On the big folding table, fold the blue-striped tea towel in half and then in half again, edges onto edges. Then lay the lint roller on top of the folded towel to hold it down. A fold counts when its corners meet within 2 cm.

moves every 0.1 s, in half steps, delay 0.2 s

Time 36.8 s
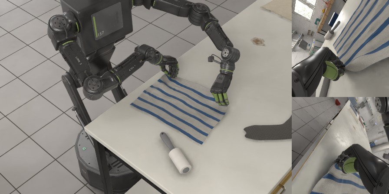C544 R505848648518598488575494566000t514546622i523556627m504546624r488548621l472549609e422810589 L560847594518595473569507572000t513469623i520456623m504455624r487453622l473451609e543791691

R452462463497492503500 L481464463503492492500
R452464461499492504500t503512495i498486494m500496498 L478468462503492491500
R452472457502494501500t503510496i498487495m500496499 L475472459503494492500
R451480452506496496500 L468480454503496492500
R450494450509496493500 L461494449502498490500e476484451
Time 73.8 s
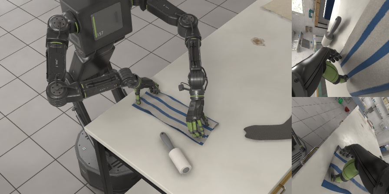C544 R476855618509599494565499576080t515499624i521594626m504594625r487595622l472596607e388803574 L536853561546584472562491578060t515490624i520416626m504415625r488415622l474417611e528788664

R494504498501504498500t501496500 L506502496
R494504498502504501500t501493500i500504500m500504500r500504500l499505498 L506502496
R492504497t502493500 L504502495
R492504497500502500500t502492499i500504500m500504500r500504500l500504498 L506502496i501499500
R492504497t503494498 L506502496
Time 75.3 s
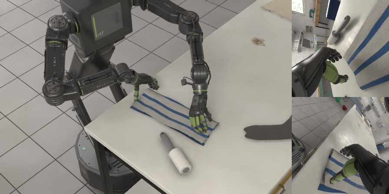C544 R474846617509599494569498572089t516494624i521598626m504599625r487600622l472599605e385799573 L539842560546585473562491578060t515491624i521415625m504415625r488415622l474417611e529783664

R501492503504534501500i500496500m500495500r500496500l500493502 L512478554503500514500
R501492503501534503500i500496500m500496500r500496500 L513480556505500515500
R501492503501534503500t499503498r500496500 L513482558506500513500
R501494503503534503500t500503500i500496500m500497500 L513480558504498512500
R501494503503534503500t501519499i500488499m500494499 L513480556504498512500
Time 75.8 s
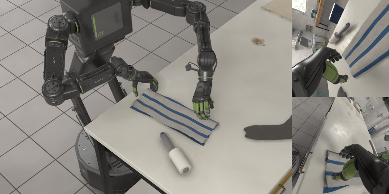C544 R475844617505600494588498547066t515504625i521586626m504585625r487587622l472587609e385799573 L542836574535591477563495578060t515491624i521416625m504415625r488415622l474417611e538779675

R501494503503534503500t500505500i500498500m500499500 L513480556506500513500
R501492503501534503500t499498500i500504500m500502500 L513480558506500513500
R501492503501536503500 L511482557506498513500e516488542
R501494503503536503500t500496500i500503500 L512482555504498512500
R501494503503534503500 L513480556504500512500
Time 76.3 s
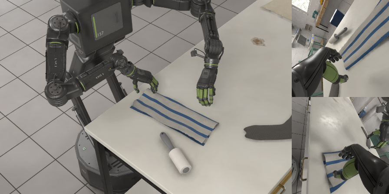C544 R476842617501600496599500516056t515512625i521583626m504583625r487585622l472587609e387802574 L546831589525595481562499578060t515491624i521416625m504415625r488415622l474417611e544778689

R500494500501534503500 L513480558506500513500
R501494503501534503500 L512482555506498513500
R501494503503534503500 L512482555506498513500
R502494501503534503500 L512482555506500513500
R500494500501534503500 L512480555504500512500
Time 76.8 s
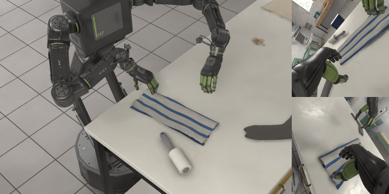C544 R476841618498600498598502483059t515510625i521584626m504584625r487585622l472587609e392806576 L549827605514598486561503579060t515491624i521416625m504415625r488415622l474417611e548776702

R500494500501534503500 L512482555504500512500
R499492502503534503500 L512480555506500513500
R499494502503534503500 L512480555506498513500e501490537
R500494500501534503500e529502508 L512480554505498510500
R500494500501528503500 L510484548505500510500
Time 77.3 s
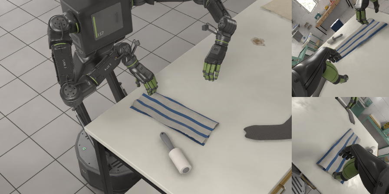C544 R477839618495600502587505452059t515509625i521584626m504584625r487585622l472587609e400809579 L552822620502599490561507579060t515491624i521416625m504415625r488415622l474417611e549776713

R500494500502522501500 L506486536504500508500
R497498501502512501500 L501494520502500505500
R497498501500504500500
hold
hold
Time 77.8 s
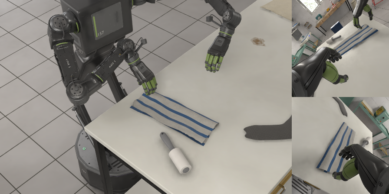C544 R478839618495600505576507435059t515509625i521584626m504584625r487585622l472587609e406810581 L554819630494600492560509580060t515491624i521416625m504415625r488415622l474417611e549774721

hold
hold
R496498500
L496496499
hold
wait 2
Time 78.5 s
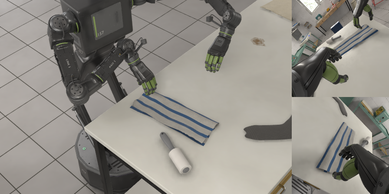C544 R477839618495600504576507435059t515509625i521584626m504584625r487585622l472587609e406810581 L554819629494600493560509580060t515491624i521416625m504415625r488415622l474417611e549774721

R492512497500498500500
R488530493
R484544490500496500500
R484548490500494500500
R488542491
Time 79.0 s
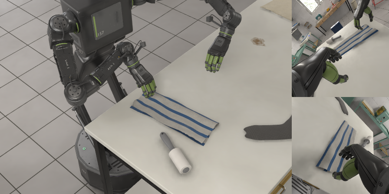C544 R476843617495600505577507436059t515509625i521584626m504584625r487585622l472587609e404811581 L554819629494600493560509580060t515491624i521416625m504415625r488415622l474417611e549774720

R492534497
R496528500
R497524501
R498512499
R496508500
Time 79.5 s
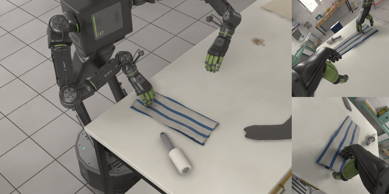C544 R474854616494600504578507438059t515509625i521584625m504584625r487585622l472587609e397815582 L554819629495600493560509580060t515491624i521416625m504415625r488415622l474417611e549774720

hold
Rm501502501
R495508502
R490508511501502503500
R485508522501504503500i500502500m501503501e507506505
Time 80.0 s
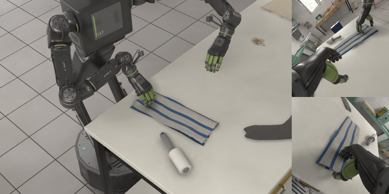C544 R475854616496600504578506438058t515510625i521583625m504583625r487585622l472587609e397816582 L554819629495600493560509580060t515491624i521416625m504415625r488415622l474417611e549774720

R482508532503504503500
R480508537503504503500
R479508541503504503500m500499502
R477508540502504505500i501498500m500498502
R477508539502504505500m500496501
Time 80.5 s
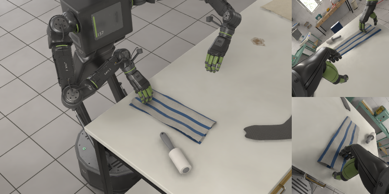C544 R472854622497600503576505435062t515510625i521587625m504587625r487585622l472587609e398817584 L554819629494600493560509580060t515491624i521416625m504415625r488415622l474417611e549774720

R477510539505506504500i500499500
R477510539505506504500m501494501
R477510539m501493501
R478510537505504504500e513514516
R480508531t500498500i500501500m501495501r500502500l500502500
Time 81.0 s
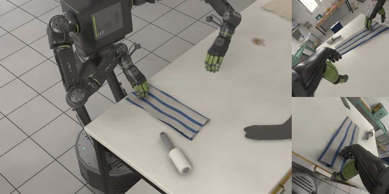C544 R468853631497600503572504431061t515510625i521585625m504588625r487585622l472587609e402822589 L554819629495600493560509580060t515491624i521416625m504415625r488415622l474417611e549774720

R486496520
R490484509503500503500t500493500i500506500m500501501r500507500l500505498
R494480500500500494500t500488500i500512500m500511501r500511500l500509496
R493482495500498483500t500490500m499513500l500508497
R491492495499498474500m499509499
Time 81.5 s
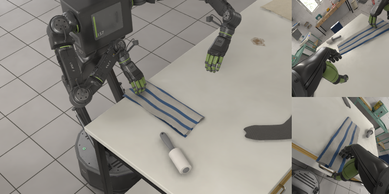C544 R465852636497600504571505430067t515505625i521589625m505585626r487590622l473590609e406824591 L554819629494600493560509580060t515491624i521416625m504415625r488415622l474417611e549774720

R489500494497498467500
R489506494496498464500m500501499
R491508495498496465500 L497498501
R491510495495496466500e436494489
R491512495493496466500t500504500i500496500m500496500r500497500l500497501e440494495
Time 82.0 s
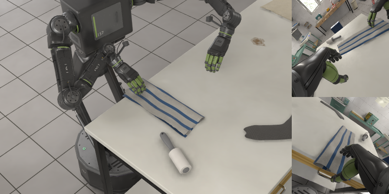C544 R464851634523597503571485432085t515497625i521597625m504597625r487597622l472597606e394824588 L554819629495600493560509580060t515491624i521416625m504415625r488415622l474417611e549774720

R492516497491496467500t500508501i500495501m500498500e444502503
R492518499490496469500t500503500i500497500m500497500e449506507
R491516501489496472500t500508500i500495500m500497500e461504507
R493514502491496478500t500497499i500502499m500499500
R495508502494498487500t500507500i500497500m500497500
